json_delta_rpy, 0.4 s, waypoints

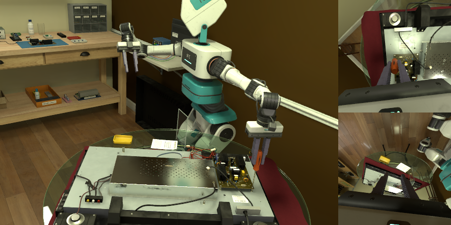R 480 -44 337, 0 57 -82, -100 -1 0, 46. L 182 811 214, -1 0 -100, 97 -25 -1, 23. Base. Camera 923 1664 888, -34 -84 -42, -94 35 6

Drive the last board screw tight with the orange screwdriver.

{"right": {"position": {"x": 0.3, "y": 1.3, "z": 0.0}, "rotation": {"roll": -0.1, "pitch": 0.0, "yaw": 0.0}}, "left": {"position": {"x": 0.0, "y": 0.7, "z": -6.1}, "rotation": {"roll": -0.3, "pitch": -0.6, "yaw": -51.6}, "grip": 0.00}}
